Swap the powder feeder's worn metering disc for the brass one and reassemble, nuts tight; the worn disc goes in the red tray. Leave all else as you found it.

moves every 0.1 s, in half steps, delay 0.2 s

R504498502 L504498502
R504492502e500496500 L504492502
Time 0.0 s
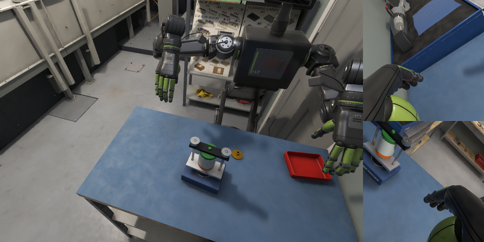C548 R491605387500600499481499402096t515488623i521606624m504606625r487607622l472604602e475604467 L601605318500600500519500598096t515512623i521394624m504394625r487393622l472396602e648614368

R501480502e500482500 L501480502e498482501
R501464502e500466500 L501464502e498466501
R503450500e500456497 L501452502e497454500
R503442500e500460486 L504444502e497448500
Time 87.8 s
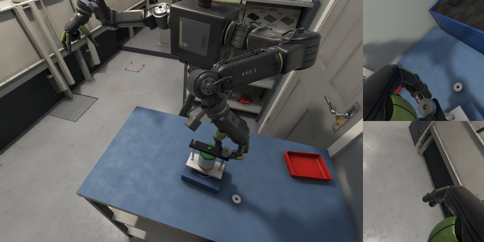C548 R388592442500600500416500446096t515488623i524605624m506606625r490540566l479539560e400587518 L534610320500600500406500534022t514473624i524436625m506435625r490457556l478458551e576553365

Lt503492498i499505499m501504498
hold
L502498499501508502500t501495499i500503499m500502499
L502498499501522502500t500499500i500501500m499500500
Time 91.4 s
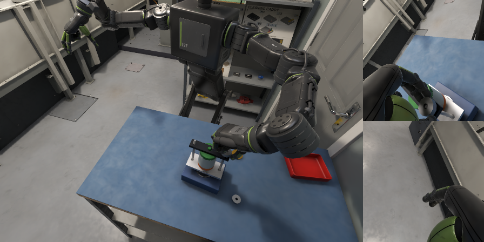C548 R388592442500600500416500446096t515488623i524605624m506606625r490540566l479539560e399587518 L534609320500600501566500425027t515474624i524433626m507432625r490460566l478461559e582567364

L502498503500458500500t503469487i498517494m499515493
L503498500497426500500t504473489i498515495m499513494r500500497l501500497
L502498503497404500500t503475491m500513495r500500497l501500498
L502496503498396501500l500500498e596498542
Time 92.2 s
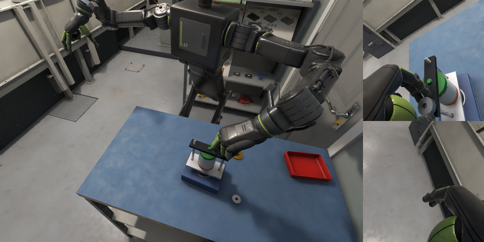C548 R388592443500600500416500446096t515488623i524605624m506606625r490540566l479539560e399587518 L535609320500600500600500507021t514471624i524435625m507434625r490460561l479460555e609567374

L502498499500414500500t502493498i499506499m500504499l500499498
L501498502500416500500l500499498
L501498502499414498500t501494499i499504499m500503499r500499499e488480494
L501498502499410498500t500495499r500498500
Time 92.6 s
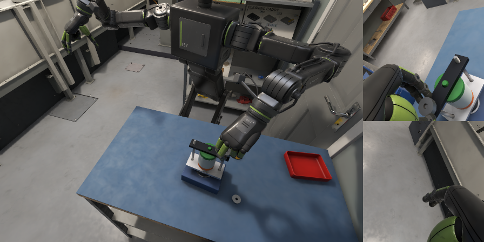C548 R388592442500600500416500446096t515488623i524605624m506606625r490540566l479539560e399587518 L534609320500600500574500567023t515472624i525435626m506434625r490459558l478459553e615568378

L503498500500404500500t501492498i499506498
L502498499500396500500t501491498m500504499r500499500
L500498500499392498500r500499499e414466461
L500498500499392498500t501489498
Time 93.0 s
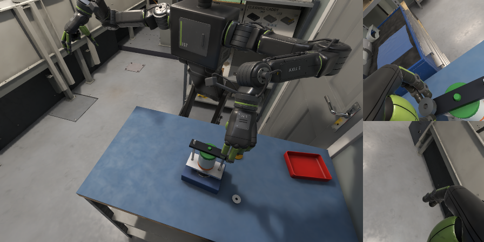C548 R388592442500600500416500446096t515488623i524605624m506606625r490540566l479539560e399587518 L534609320500600500506500600023t515473624i524435625m506434625r490457557l478459551e606562373

L502498499500390500500t502488497m500504498e402476469
L502498499500390500500
L501498502502392499500t502489497i499504499e398472484
L503498500502392499500t502490498m500503499e399466493
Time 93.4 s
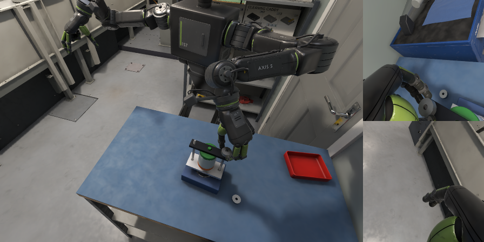C548 R388592442500600500416500446096t515488623i524605624m506606625r490540566l479539560e400587518 L534609320500600500439500579023t514473624i524436625m506435625r490457556l478459551e591557368

L503496500500418500500t503489497i498505499m500504499e427480497
L503496500498462501500t503486496i498506498m500505498
L503498500
Lt503488497i499507498
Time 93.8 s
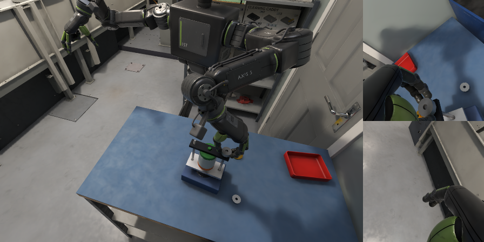C548 R388592442500600500416500446096t515488623i524605624m506606625r490540566l479539560e400587518 L534609320501600500402501518023t514473624i524435625m507434625r490457556l478459551e572552365

Lt503487497
L503498500500510500500t501494498i500503499m500503499
L503498500500526500500t499500500i500499500m500499500
L503498500500554500500t500502500i500497500m500497500
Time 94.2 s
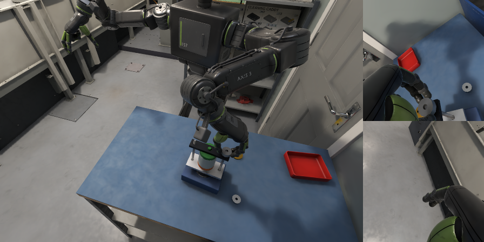C548 R388592443500600500416500446096t515488623i524605624m506606625r490540566l479539560e400587518 L534609320500600500401500514023t515472624i524435625m507435625r490457556l478459551e572553365

L503498500500586500500t500504500i500495500m500495500e562488512
L504498502501602502500t500506500i500493500m500494500r500502502l500501501
L504498502503606500500t500506500r500501503l501503503
L504498502500608500500t500503500r500502506l501502505e594516526
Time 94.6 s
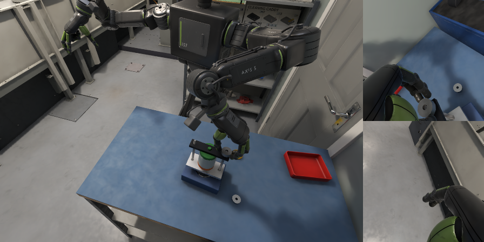C548 R388592442500600500416500446096t515488623i524605624m506606625r490540566l479539560e400587518 L534609320500600500414500552028t515475624i524433625m506432625r490457556l478459551e580551367

L502498503500608500500r500501505
L502500503501606502500t500499500
L501500502501606502500r500500502l500500502
L501498502500602503500r500500502e561532531
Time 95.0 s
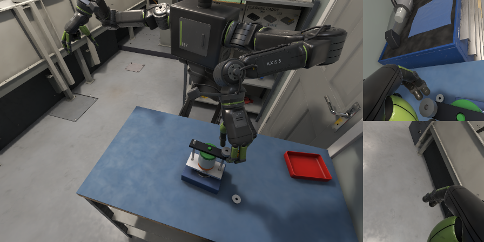C548 R388592442500600500416500446096t515488623i524605624m506606625r490540566l479539560e400587518 L534609320501600500478500598038t515480624i524427625m506427625r490459562l479461556e601554372

L503498500500592503500l500500502
L503496500501586502500r500500502l500500502
L503498500501584502500
L501498502501582502500r500501501
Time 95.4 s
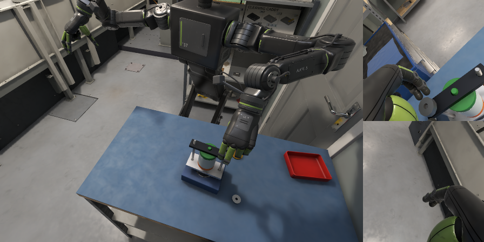C548 R388592442500600500416500446096t515488623i524605624m506606625r490540566l479539560e399587518 L534609320501600500552500586037t515479624i524427625m506427625r490459564l479461558e614562378

L501498502501584502500e480518482
L501498502501590502500e465528471
L501500502501594502500
L501498502500600500500
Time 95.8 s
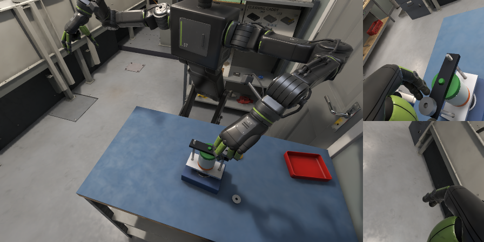C548 R388592442500600500416500446096t515488623i524605624m506606625r490540566l479539560e399587518 L535609320501600500592499539037t515479624i524427625m506427625r490460566l478461559e613565377

L501496502498606501500
L500498503498608501500
L500498503500594500500e390488465
L500498503502554499500
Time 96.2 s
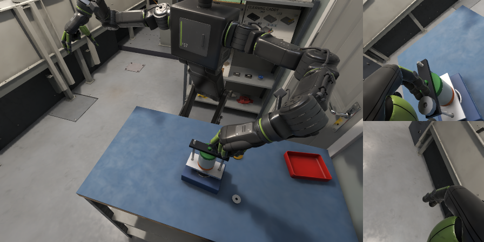C548 R388592442500600500416500446096t515488623i524605624m506606625r490540566l479539560e399587518 L535609320500600500594500466037t515479624i524427625m506427625r490460566l478461559e599568368

L502494503499518498500
L505498504
hold
hold
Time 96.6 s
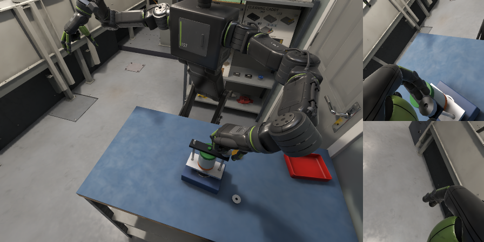C548 R388592442500600500416500446096t515488623i524605624m506606625r490540566l479539560e399587518 L534609320499600500570501428037t515479624i524427625m506427625r490460566l478461559e585567364

Lt500498500i500502500m500502500
Lt500496500i500504500m500505500
Lt500496500i500504500
L502498503500496500500t500496500i500504500m500505500
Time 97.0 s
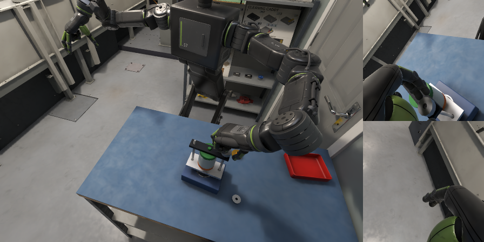C548 R388592442500600500416500446096t515488623i524605624m506606625r490540566l479539560e399587518 L535609320500600500570500428036t515478624i524428625m506428625r490460566l478461559e584567364

L502498503500482500500t500497500i500504500m500504500
L501498502500464500500t500497500
L503498500500434500500t501490498i499504499m500505498r500500499l500500499
L504498502500408500500t503474491i498512496m499512494r500500497l501499498e597500537
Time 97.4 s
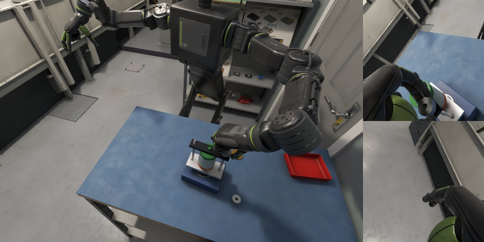C548 R388592442500600500416500446096t515488623i524605624m506606625r490540566l479539560e400587518 L535609320500600500574500433027t515474624i524432625m506433625r490460566l478461559e586567364

L504496502498398501500t506460481i497520492m499520490l501499497
L502496503498396501500t506463483m499519491r500500497
L502496503498402501500i497521493m499520492r500500497l500500498
L502496503498410501500t505467486i498519494m499518493l500500498
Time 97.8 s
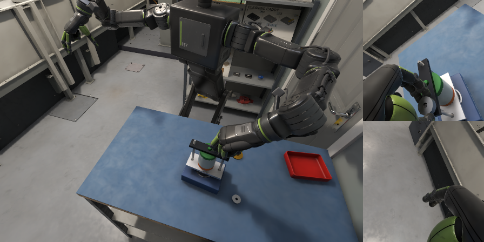C548 R388592442500600500416500446096t515488623i524605624m506606625r490540566l479539560e400587518 L535609320501600500599499487022t514470623i524433625m506434624r491460563l479460557e604567371

L500496503498414501500t504472488i498516495m499515494r500500497l500500498e527492520
L500496503500414500500t503478492i498513496m500512495r500500497l500499498
L500496503500414500500t503484495i498509498m499509497l500499498
L500496500499410498500t503490497i499506498m500506498r499499498l500499498
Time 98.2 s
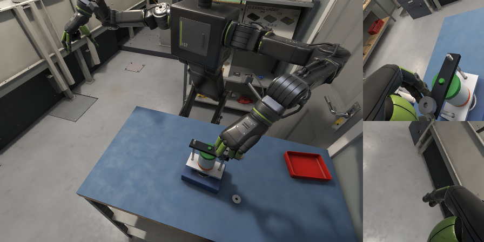C548 R388592442500600500416500446096t515488623i524605624m506606625r490540566l479539560e400587518 L535609320500600500584500554021t514470624i524434625m506435625r491460560l479460555e615567378

L500496500499408498500t502493499i499505499m500505499r499499498l500499498
L500498500499402498500t501494499i499504499m500503499e448470471
L500498500499396498500t501492498i499505499m500504499r500499499
L500496500499394498500t502487497i499506499m500505498r500498499e416464464
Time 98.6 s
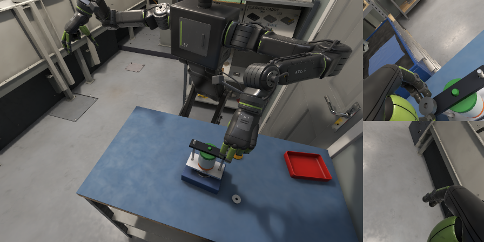C548 R388592442500600500416500446096t515488623i524605624m506606625r490540566l479539560e399587518 L535609320500600500532500595023t515472624i524434625m506435625r490459558l478459552e612565376

L500496500499392498500t502486496m500506498
L502496499499392498500t503483495i499507498m500507497
L502498499500392500500e401482474
L502498499502392499500t503485496i499506498m500505498e399468485
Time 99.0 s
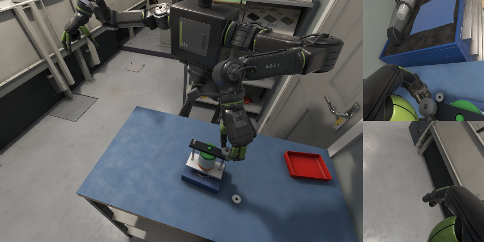C548 R388592442500600500416500446096t515488623i524605624m506606625r490540566l479539560e399587518 L534609320500600500456500590023t514473624i523435625m506435625r490458556l478458551e596558369

L502496499502392499500l500500499e399470493
L502496499499420498500t504484496m499506498
L502496499499462498500t505483495
L503496500i499507498m499508497
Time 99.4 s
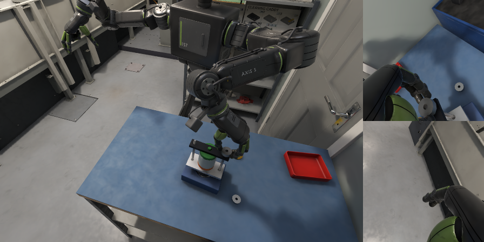C548 R388592443500600500416500446096t515488623i524605624m506606625r490540566l479539560e399587518 L534609320500600500405500530023t513473624i523435625m507435625r490457556l478458551e575553366

Lm500508497
Lt505485496
L503496498501510502500t502492498i500504499m500503499
L502496499501528502500t499500500i500499500m500499500
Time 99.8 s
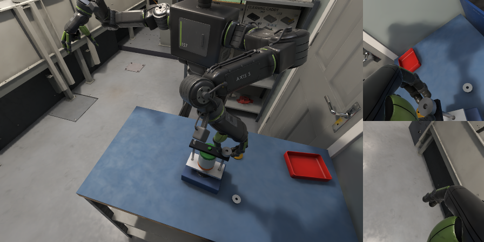C548 R388592442500600500416500446096t515488623i524605624m506606625r490540566l479539560e399587518 L534609320501600500401501514023t514472624i523434625m506435625r490457556l478458551e572553365

L503496500501554502500t499502500i500497500m500497500
L504498499501580502500t499504500i500495500m500495500e561490511
L504498502501596502500t500506500i500494500m500493500r500501502l500501502
L504498502501602502500t500506500i500496500r500501504l500501503e585502520
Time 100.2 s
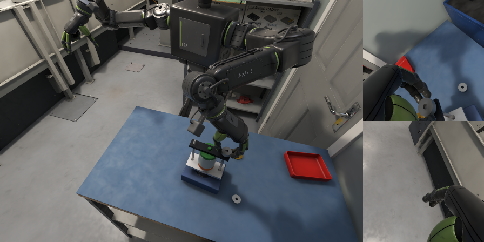C548 R388592442500600500416500446096t515488623i524605624m506606625r490540566l479539560e399587518 L534609320501600500406501535026t514474624i523433625m506433625r490457556l478458551e576552366

L502500503501602502500t501504500m501497500r500503505l501502506
L502500503500600500500t501501500r500501506l501500504
L502498503500600500500l501500502
L503498500501602502500r500500504l500500502e576534532
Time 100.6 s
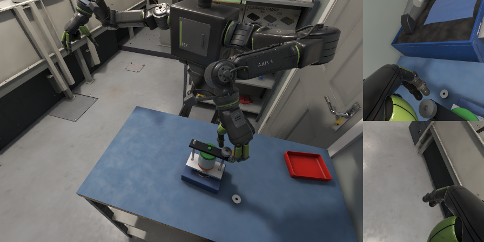C548 R388592443500600500416500446096t515488623i524605624m506606625r490540566l479539560e399587518 L534609320500600500463500593038t514480624i523428625m506427625r490460560l478460555e599555372

L503498500501598502500r500500502
L504498502501592502500r500500502
L502498503501588502500l500500502
L501498502501584504500r500500501
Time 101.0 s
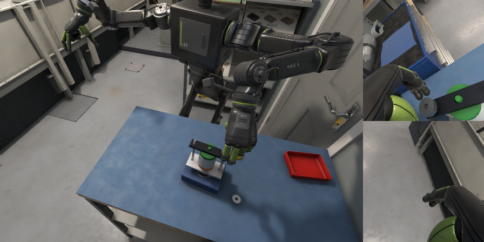C548 R388592442500600500416500446096t515488623i524605624m506606625r490540566l479539560e399587518 L534609320501600500528500596038t515480624i523428625m507427625r490460565l478460557e611560377

L503498500502580503500e503508500
L502498499501580502500l501501501
L500498500500584503500e475518478
L501498502501588502500
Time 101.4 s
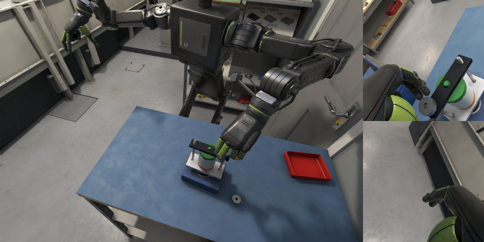C548 R388592442500600500416500446096t515488623i524605624m506606625r490540566l479539560e399587518 L535609320501600500580499560038t515480624i523428625m507427625r490460566l478460559e615564379

L501500502500594500500
L501496502498600501500
L501498502500602500500
L500498503500582500500
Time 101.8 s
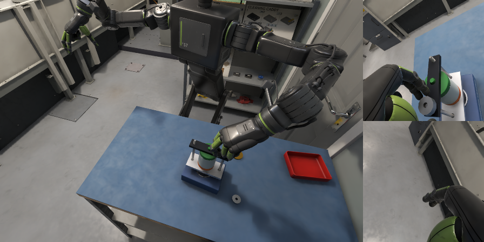C548 R388592442500600500416500446096t515488623i524605624m506606625r490540566l479539560e399587518 L535609320500600500600500498038t515480624i523428625m507427625r490460566l479461560e607567373

L498498504500542500500
L502496503500512500500
hold
hold
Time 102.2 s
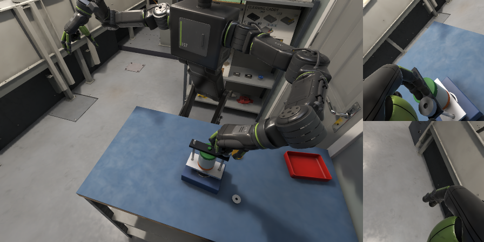C548 R388592442500600500416500446096t515488623i524605624m506606625r490540566l479539560e400587518 L534609320499600500583501445038t515480624i523428625m507427625r490460566l479461560e592567366

hold
Lt500496500i500504500m500505500
hold
Lt500496500i500504500m500505500
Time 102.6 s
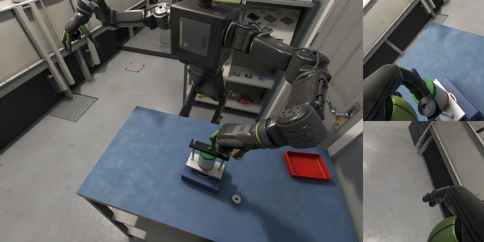C548 R388592442500600500416500446096t515488623i524605624m506606625r490540566l479539560e400587518 L535609320499600500583501444038t515480624i523428625m507427625r490460566l479461560e591567366

L502498503499498498500t500496500i500504500m500505500
L502498503500484500500i500504500
L501498502500464500500t500497500m500501500e538498515
L503498500499436498500t501492498i500503499m499505498l500500499
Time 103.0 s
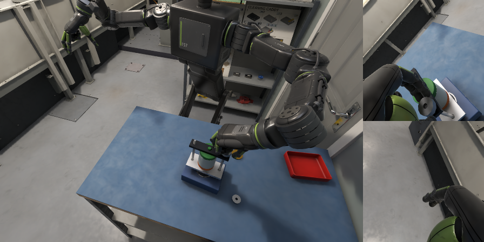C548 R388592442500600500416500446096t515488623i524605624m506606625r490540566l479539560e400587518 L535609320500600500583500445028t515475624i523432625m507432626r490460566l479461560e592567366

L504498502499412498500t503474491i498512496m499514494r500500497l500500498
L504498502498404501500t505460481i497520492m499521489l501500497e580500544
L503498500498404501500t505464484m499520491r500500497
L501496502498408501500i497520493m499521491r500500497l501499497
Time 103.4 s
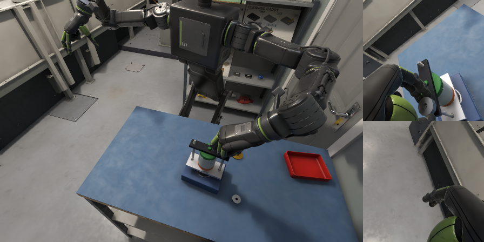C548 R388592442500600500416500446096t515488623i524605624m506606625r490540566l479539560e400587519 L535609320501600500599499486023t515471624i524434625m506434625r490460565l479461559e604567371

L501496502498414501500t504468486i497519494m499519492r500500497
L500496500498416501500t503473489i498515495m500515494l500500498
L502498499498414501500t502479493i499512497m500512496r500500497l500500498
L503498500500414500500t501486496i499508498m500508497l500500498e489480495
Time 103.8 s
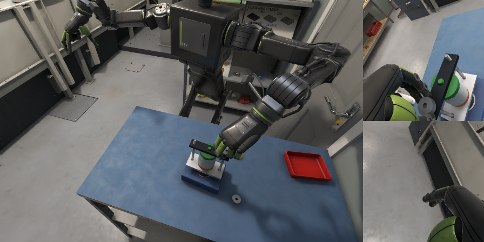C548 R388592443500600500416500446096t515488623i524605624m506606625r490540566l479539560e399587518 L535609320501600500585499552021t515470623i524435625m506435625r490460561l479460555e615567378

L500498500500410500500t501490498i498506499m500506498r500499497l500499498
L500498500499404498500t500495499i498504499m500504499l500499498
L502498499499402498500t500496499i499502499m500503499
L502498499500400500500t500497499r499498499l500499500e424468465
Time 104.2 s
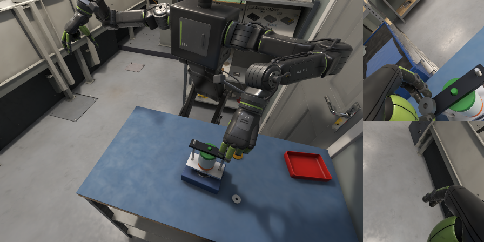C548 R388592442500600500416500446096t515488623i524605624m506606625r490540566l479539560e399587518 L534609320500600500528500596022t515472624i524435625m506435625r490460558l479460553e610563375

L503498500500398500500t501495499r499499500
L503498500499398498500t501489497i499504499m500505498
L501498502499398498500t502481495i499508498m500508497e406480474
L501498502500398500500t503473490i498512496m500512495r500499500e406478481
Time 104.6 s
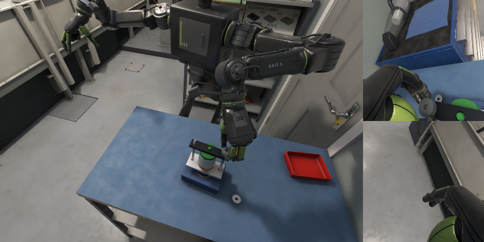C548 R388592442500600500416500446096t515488623i524605624m506606625r490540566l479539560e399587518 L534609320500600500463500593024t514474624i524435625m506435625r490458557l478459552e598558370

L503498500500398500500t503472490i498513496r500499499l500500499e407474490
L503494500500404500500m500513495e415480494
L503478500500438500500t503475491m500512495
L503464498t502478493i499511497m500511496r500499499e477478506
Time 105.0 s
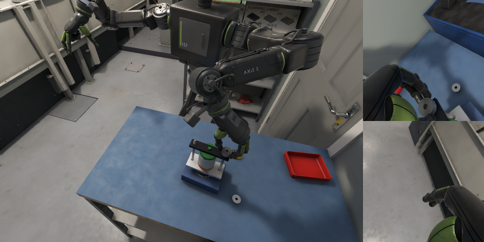C548 R388592442500600500416500446096t515488623i524605624m506606625r490540566l479539560e399587518 L534609320500600500409500541021t515472624i523435625m506436625r490458557l478459552e578553366

L518468485500510500500t502482495i499509498m499509497l500499499e503478508
L534484469500528500500t501486496i499507498m499507497e526490506
L551510451501538502500t501490498i499505499m499505498e543506502
L561528437501542502500t501493499i499504499m500504499e550516501
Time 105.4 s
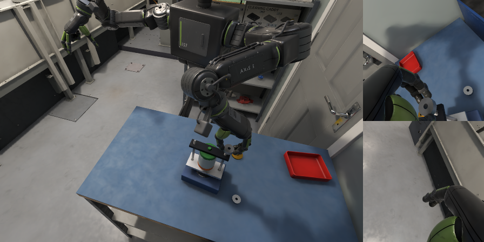C548 R388592442500600500416500446096t515488623i524605624m506606625r490540566l479539560e400587518 L535603318501600500402501518022t515472624i524435625m507435625r490457556l478459551e572549366

L566536431500542500500t501494499e550522501
L565536432498542501500m501503499l501501501
L563538433498544501500t500494498i499503499r500501501e552540500
L563544436498544501500t500495498m500502499l501501502
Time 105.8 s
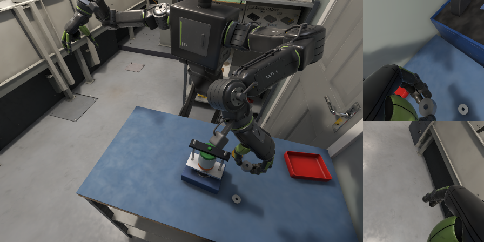C548 R388592442500600500416500446096t515488623i524605624m506606625r490540566l479539560e400587518 L547608306500600501411500546023t515473624i524435625m506435626r490457556l478458551e583552367

L557556442498546501500r500501502
L547570452498548501500t501490498i499504499m500504499
L535584466497548500500t502483496i499508498m500507498
L521592481498548501500t503473491i498513496m500512495
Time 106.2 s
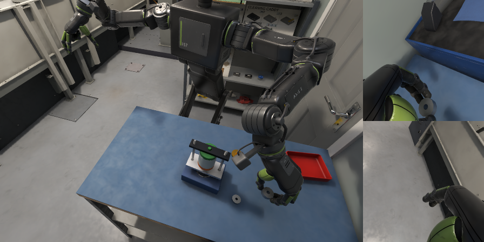C548 R388592442500600500416500446096t515488623i524605624m506606625r490540566l479539560e400587518 L560619291500600501431499573024t515473624i523435625m506435625r490458557l478459552e593560368

L510596493498546501500t503472490i498515495m499514494r500500499l500500499
L504596499498542501500t502476492i498513496m499512495r500499498
L500582503498532501500t502480494i498511497m499510496l500499499
L498564504498520501500t501484496i499509498m500508497l500499499
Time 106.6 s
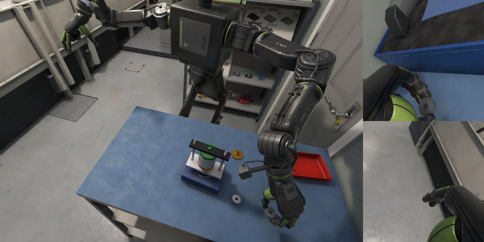C548 R388592442500600500416500446096t515488623i524605624m506606625r490540566l479539560e400587518 L566641286501600501464500593021t515471624i524435625m506435625r490458558l478459552e601571369

L500534503498510501500t501488497i499507498m501506498
L500510503t500492498i499505499m501504499r500500499
Lt500494498i499504499m500503499
Lt500495499i499503499m500502499r500501500
